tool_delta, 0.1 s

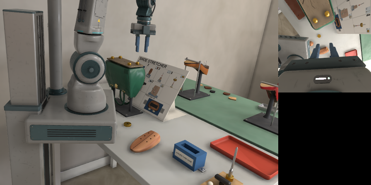R 29 185 1189, 1 100 -1, 95 -1 32, 33. Base. Camera 555, 3 32 95, 100 -9 0

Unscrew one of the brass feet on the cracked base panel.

R555483516500501519500 B500500500
